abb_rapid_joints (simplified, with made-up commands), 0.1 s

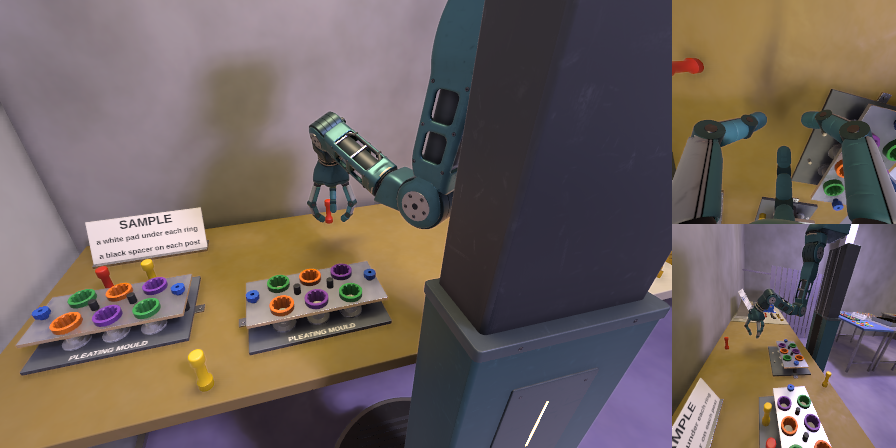R joints -31 1 114 -27 -85 -140, 395 135 122, -1 0 -100, -97 24 1, 48, tips 0 -32 152, 28 16 152, -28 16 152. Torso joints 781. Base. Camera -341 284 511, 85 -18 -49, -23 -97 -3
MoveAbsJ [-31.5,0.5,114.1,-27.1,-85.2,-139.7], v10, fine, tool0;
g_MoveTo 48.1;
Set_thumb [0.0,-32.1,152.1];
Set_index [28.0,16.2,152.4];
Set_middle [-28.2,16.3,152.2];
Set_torso [780.6];
Set_base [0.0,0.0,0.0];

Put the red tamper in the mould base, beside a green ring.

MoveAbsJ [-24.4,9.9,101.2,-24.4,-79.2,-143.0], v600, fine, tool0;
g_MoveTo 48.0;
Set_index [27.8,16.3,152.7];
Set_middle [-28.5,16.5,152.2];
